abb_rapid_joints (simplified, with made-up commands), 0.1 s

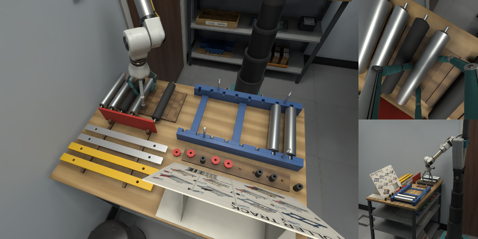R joints 77 62 -121 95 67 -56 -44, 489 -486 31, 0 -18 -98, 0 98 -18, 83, tips 0 -23 199, 52 30 199, -52 30 199. Torso joints 527. Base. Camera 983 -86 683, -52 -24 -82, -32 95 -7
MoveAbsJ [76.9,61.6,-121.1,94.9,67.3,-55.7,-44.1], v10, fine, tool0;
g_MoveTo 82.6;
Set_thumb [0.0,-23.4,199.2];
Set_index [51.7,30.1,199.5];
Set_middle [-51.9,30.0,199.5];
Set_torso [526.6];
Set_base [0.0,0.0,0.0];

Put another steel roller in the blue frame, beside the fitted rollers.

MoveAbsJ [76.9,61.7,-121.1,94.8,67.4,-55.6,-44.2], v20, fine, tool0;
g_MoveTo 59.9;
Set_thumb [0.0,-9.9,197.7];
Set_index [43.0,24.2,199.5];
Set_middle [-42.1,24.2,199.5];
Set_base [0.0,0.1,0.0];
